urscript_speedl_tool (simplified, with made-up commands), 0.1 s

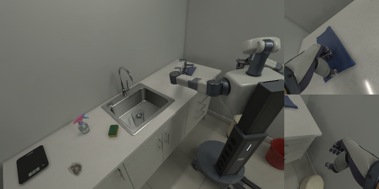R 873 712 1173, 3 99 15, 18 -15 97, 42, tips 15 18 124, 21 75 125, 4 75 125, -12 76 122, -28 77 110. L 425 825 1386, 0 100 0, -54 0 -84, 45, tips 15 -17 124, 21 -77 125, 4 -77 125, -12 -78 122, -28 -80 109. Camera 1755, -7 61 79, 99 12 0

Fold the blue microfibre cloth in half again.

right: speedl(in_tool([0.000, 0.000, 0.000, 0.00, 0.00, 0.00]), a=5)
right: rq_move(143)
right: set_thumb([0.000, 0.000, 0.000])
right: set_index([0.000, 0.000, 0.000])
right: set_middle([0.000, 0.000, 0.000])
right: set_ring([0.000, 0.000, 0.000])
right: set_little([0.000, 0.000, 0.000])
left: speedl(in_tool([0.000, 0.000, 0.000, 0.00, 0.00, 0.00]), a=5)
left: rq_move(132)
left: set_thumb([0.000, 0.000, 0.000])
left: set_index([0.000, 0.000, 0.000])
left: set_middle([0.000, 0.000, 0.000])
left: set_ring([0.000, 0.000, 0.000])
left: set_little([0.000, 0.000, 0.000])
